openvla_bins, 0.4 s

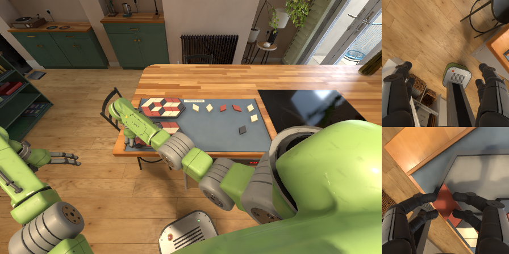R -287 78 777, 0 60 80, 51 -69 52, 26, tips 18 -22 131, 18 20 131, -18 21 131, -18 -21 132. L -544 182 564, 0 61 80, 75 -53 40, 126, tips 18 74 147, 18 -74 147, -18 -74 147, -18 74 147. Base. Head -25 53. Camera 714, 0 -61 -80

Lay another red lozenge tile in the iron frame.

128 132 132 126 128 130 23 128 128 128 128 128 128 128 128 128 128 128 128 128 128 128 128 128 128 255 128 128 128 128 128 128 128 128 128 128 128 128 128 128 128 128 128
